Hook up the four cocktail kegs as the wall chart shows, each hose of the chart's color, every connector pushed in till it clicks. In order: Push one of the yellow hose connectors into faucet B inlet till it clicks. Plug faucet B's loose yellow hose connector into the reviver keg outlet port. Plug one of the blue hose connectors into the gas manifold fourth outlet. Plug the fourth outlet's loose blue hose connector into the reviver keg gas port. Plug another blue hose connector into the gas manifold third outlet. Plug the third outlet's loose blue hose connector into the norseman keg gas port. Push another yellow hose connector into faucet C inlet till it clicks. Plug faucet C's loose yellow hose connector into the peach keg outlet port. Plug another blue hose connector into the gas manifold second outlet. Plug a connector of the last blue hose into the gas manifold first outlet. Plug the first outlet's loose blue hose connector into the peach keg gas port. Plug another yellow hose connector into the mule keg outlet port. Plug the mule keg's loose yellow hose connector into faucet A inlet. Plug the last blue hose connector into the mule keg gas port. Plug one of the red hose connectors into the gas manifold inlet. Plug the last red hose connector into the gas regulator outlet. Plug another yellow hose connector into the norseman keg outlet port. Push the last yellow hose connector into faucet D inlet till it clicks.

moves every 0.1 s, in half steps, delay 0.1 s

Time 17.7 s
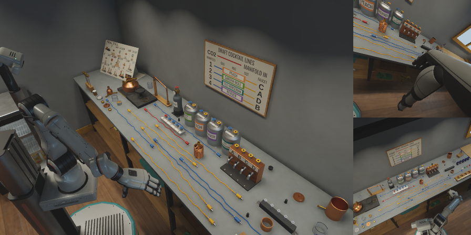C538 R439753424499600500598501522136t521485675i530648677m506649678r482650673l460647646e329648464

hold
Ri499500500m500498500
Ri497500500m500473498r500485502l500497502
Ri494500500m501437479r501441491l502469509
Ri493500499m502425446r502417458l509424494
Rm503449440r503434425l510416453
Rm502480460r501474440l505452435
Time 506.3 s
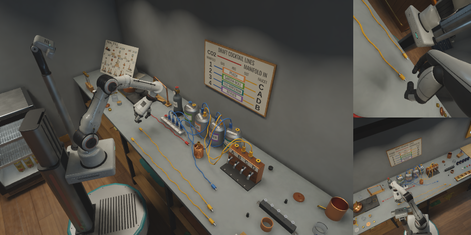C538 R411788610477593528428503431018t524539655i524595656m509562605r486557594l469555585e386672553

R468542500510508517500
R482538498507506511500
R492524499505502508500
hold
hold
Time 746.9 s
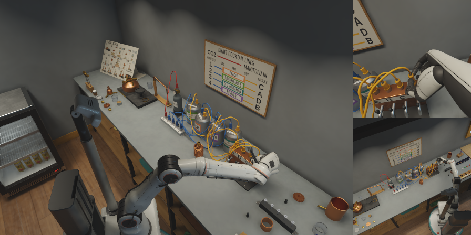C538 R599764481484568572596495526003t526549655i525583656m509564588r486561579l469560572e479699412

Rt501517492i503485492m500500501
Rt501520490i503482490
R500500500t502525487i505477487l501499501
R500510500t503532481i506471481
R498520500t503533480i507471480
R498526500i507470480
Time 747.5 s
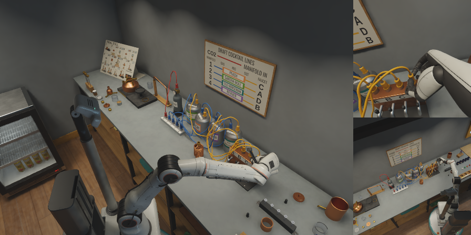C538 R599765481484568572596494526003t527549655i526583656m509564589r486561579l469559572e479699412

R498524502
R498514500
R498506500
hold
hold
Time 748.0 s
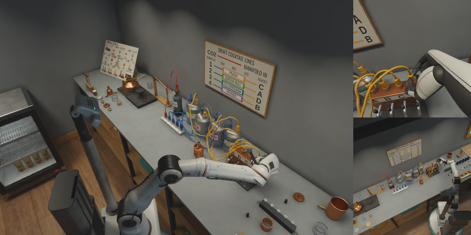C538 R600766481484568572596494526003t528549655i526583656m509564589r486561579l469559572e480700412

R498502500t501526485i505477486
R498498500t500509496i502491496
Rt500499500i500501500
R498496500
R498492502t500498500i499502500
R498490504t500498500i500502500
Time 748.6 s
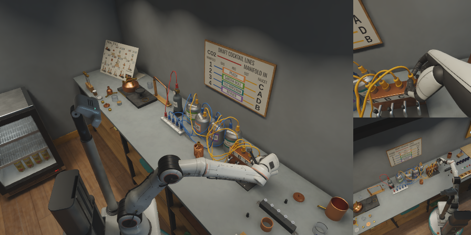C538 R600766481484568572596495526006t528547656i525584656m509564589r486561579l469559572e480700412

R498490504t500496500i499504500
R498492504t501496500i500503500
hold
Rt499500500i500501500m500499504r500499502l500499502
R498498498t498501499m500499508r500495505l501496504
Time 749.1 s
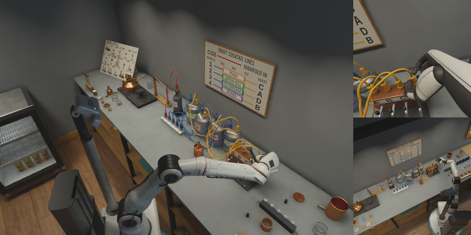C538 R600764482484568572596495526012t528542655i525588656m509564590r486561580l469559573e479699413

Rt497502499m500499508r500499507l501498507
Rt497505499i500497500m500499512r500498512l501498510
Rt498505500i500495500
Rt499500500
R498498500t500498500i501495500
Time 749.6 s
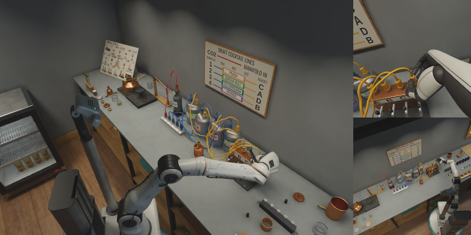C538 R600764482484568572596495526006t525546655i525585657m509562605r486557594l470555584e479699413

Ri501495500
Ri501495500
Rt501507498i501495497m500500499r500500499
Rt502520491i503485490m500500496r500501496l501501497
Rt504531484i505475482m500499495r500500496l501501496
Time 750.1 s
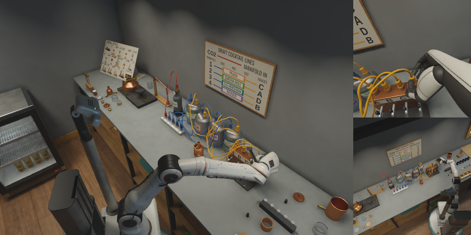C538 R600764483484568572596495526004t525546654i527581656m509562604r486557592l470556583e479699413

Rt504532483i505473481m500500495r500500496l501501496
Rt504532483i505472481m500500495r500500496l501501496
Rm500500496r500500496
Rm500500496r500501496l500501497
Rm500500496r500501496l500501497
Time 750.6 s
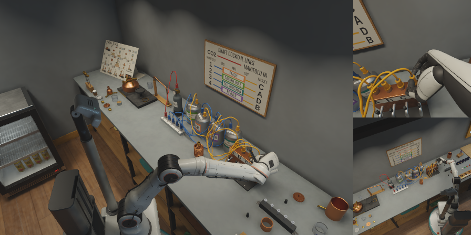C538 R599764483484568572596495526002t525548654i527581656m509562596r486557586l470557577e479699413

Rm500500496r499501496l500501497
Ri506471481m500500496r499501496l500501497
R500498500
R500506498m500502498r500502498l500501498
R500516498
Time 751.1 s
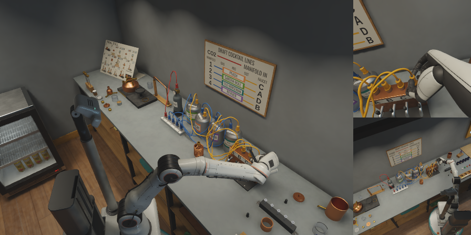C538 R599764483484568572596495526003t525548654i526580656m509563590r486559580l469559573e479699413

R500526498
R500534498
R496542496
R494546497m500500499r499501499
R494540497
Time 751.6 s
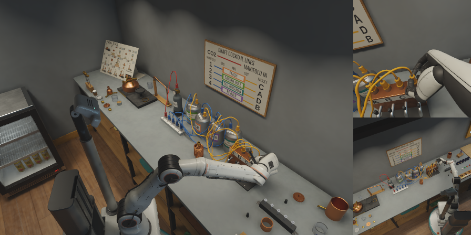C538 R600767483485567572596493526003t527548653i526581655m509564589r486560580l469559572e480700413

hold
hold
R498534498
R498518498
R498502498
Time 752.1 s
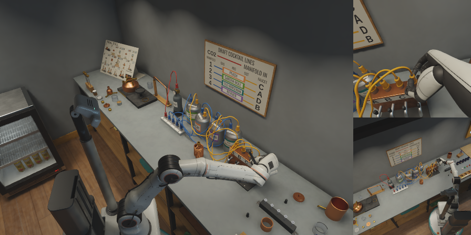C538 R600767483485568572596494527003t527548653i526581656m509564589r485561579l469560572e480700413

R498500498
R498500498500500502500
hold
R498502498
Rt502524488i505477486
R498500498t501509497i502491496
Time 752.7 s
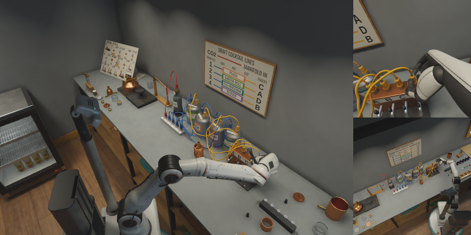C538 R600766482484567572596495526003t526548653i526581656m509564589r485561579l469560572e480700413

R498498500t500499500i500500501
Rt500499500i500501500
R498500500t500499499i500501499
R500498496t500499499i499502499
R501496488t500495500i499507500m500499503r500499502l500499502
R503492475t498489503i498513500m500499508r501496504
